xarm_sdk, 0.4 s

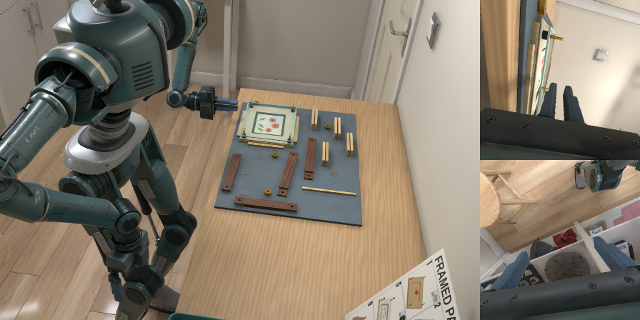R 222 -352 16, 0 -1 -100, 1 100 -1, 110. L 205 404 70, 98 18 2, -2 -1 100, 13. Base. Camera 702 -1020 1003, -25 75 -61, 94 34 4
right.set_servo_cartesian([222.1, -352.4, 15.9, -179.6, 0.0, 179.6])
right.set_gripper_position(850)
left.set_servo_cartesian([205.0, 403.9, 69.9, 89.0, -0.5, 100.6])
left.set_gripper_position(101)
base.move(0.0, 0.0, 0.0)

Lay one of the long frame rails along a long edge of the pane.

right.set_servo_cartesian([222.5, -352.3, 15.8, -179.6, 0.0, 179.6])
left.set_servo_cartesian([242.3, 344.9, 142.4, 79.6, -8.9, 73.4])
left.set_gripper_position(315)
base.move(0.0, 0.1, 0.0)
